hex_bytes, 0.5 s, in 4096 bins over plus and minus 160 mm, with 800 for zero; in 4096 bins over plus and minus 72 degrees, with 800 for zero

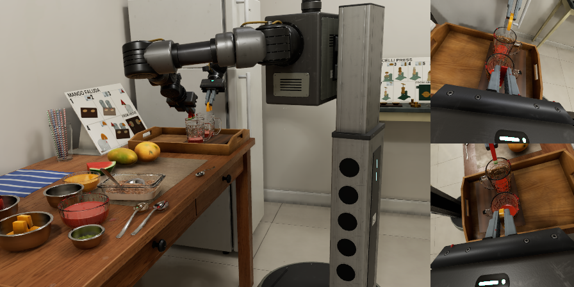R -39 243 1838, -23 74 -64, -94 0 34, 10. L -112 246 1648, 28 58 77, 94 0 -34, 11. Base. Camera 1178, -1 23 97, 100 4 0

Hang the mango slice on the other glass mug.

800800800800800800EA17AC7F284C800800800EA7800800800
